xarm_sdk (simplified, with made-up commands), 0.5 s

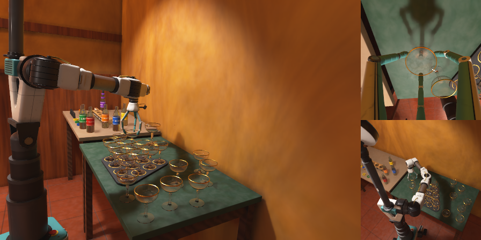R 650 54 107, -1 0 -100, -79 -61 0, 80, tips 0 -46 199, 41 24 199, -40 23 199. Base. Camera -309 -1207 534, 74 65 -20, 67 -74 7
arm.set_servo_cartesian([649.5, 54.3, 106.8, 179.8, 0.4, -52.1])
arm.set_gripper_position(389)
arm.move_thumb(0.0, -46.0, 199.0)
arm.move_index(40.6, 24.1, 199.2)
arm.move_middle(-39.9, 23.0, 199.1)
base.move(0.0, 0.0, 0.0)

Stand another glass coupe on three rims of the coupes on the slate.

arm.set_servo_cartesian([644.5, 45.6, 173.1, 179.8, 0.5, -52.1])
arm.set_gripper_position(318)
arm.move_thumb(0.0, -36.4, 198.3)
arm.move_index(27.3, 15.4, 197.5)
arm.move_middle(-27.7, 16.0, 197.5)
base.move(0.0, 0.2, 0.0)
